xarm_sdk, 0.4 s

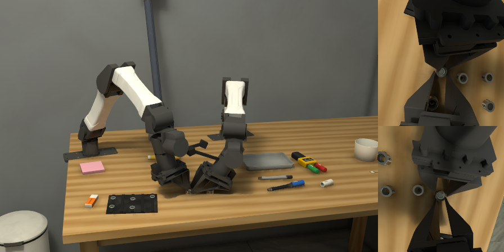R 475 -71 787, 7 24 -97, 98 17 12, 18. L 479 -50 775, -14 -49 -86, -98 19 5, 27. Camera 1620 -537 1427, -87 36 -34, 37 93 2
right.set_servo_cartesian([475.3, -70.8, 786.6, 173.1, -12.8, 101.3])
right.set_gripper_position(205)
left.set_servo_cartesian([478.6, -50.1, 775.0, 176.5, -30.5, -99.1])
left.set_gripper_position(311)

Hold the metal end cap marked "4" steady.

right.set_servo_cartesian([468.3, -109.8, 819.5, 173.2, -13.1, 101.5])
right.set_gripper_position(568)
left.set_servo_cartesian([478.5, -50.1, 776.3, 176.5, -30.5, -99.1])
left.set_gripper_position(432)
